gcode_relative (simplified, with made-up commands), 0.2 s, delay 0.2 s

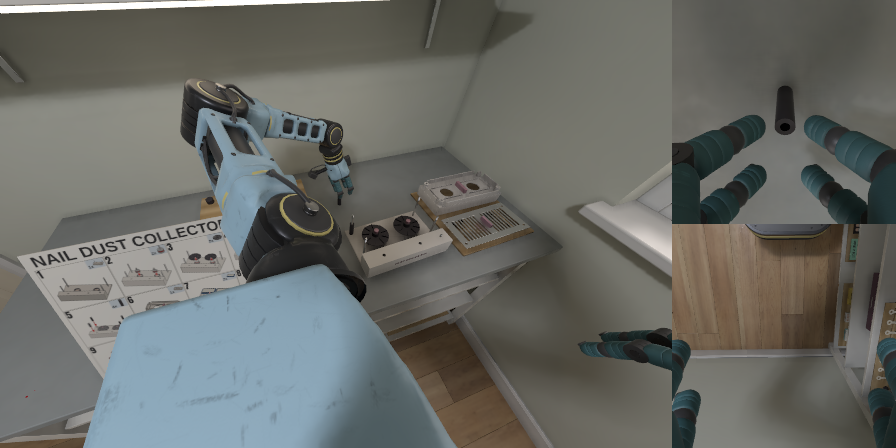R 411 -21 275, 0 0 -100, 0 100 0, 112, tips 19 -66 131, 19 66 131, -19 66 131, -19 -66 131. L 281 647 65, 23 1 -97, -5 100 0, 23, tips 18 20 131, 19 -19 131, -19 -20 131, -19 20 131. Base. Head 72 49. Camera 76 77 578, 20 63 -75, 95 -30 0

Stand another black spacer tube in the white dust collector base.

T2 G91 G1 X-0.1 Y0.1 Z-2.0 A0.0 B0.0 C0.0 S22.9
